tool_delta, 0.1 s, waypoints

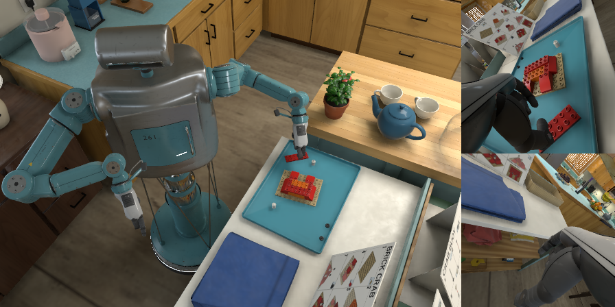R -368 1147 639, 0 100 0, 34 0 -94, 54, tips 15 0 124, 16 95 125, 6 43 74. L 204 1260 998, 0 100 -3, -14 3 99, 14, tips 17 -27 106, 17 -67 108, 6 -43 74. Base. Camera 2130, -4 78 62, 100 6 0

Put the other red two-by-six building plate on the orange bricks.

R501501500500500500501t500500500i500500500m500500500 L496512512500500496499t500500500i501501500m500500500 B500500500
